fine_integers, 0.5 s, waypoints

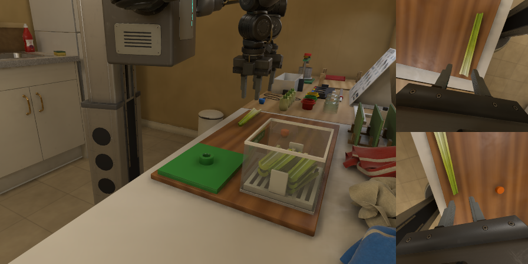R 339 34 130, 4 13 -99, 94 -33 0, 33. L 389 186 130, -4 -13 -99, -95 32 0, 46. Base. Camera 290 -833 318, -13 93 -35, 99 15 3
33948,3364,12964,-24918,-17717,-1693,3301,38912,18603,12985,17589,-24634,1252,4587,0,0,0

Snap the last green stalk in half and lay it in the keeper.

32319,6559,6367,-24989,-17631,-1676,3301,38037,22641,6349,17478,-24706,1246,4587,4,0,-1
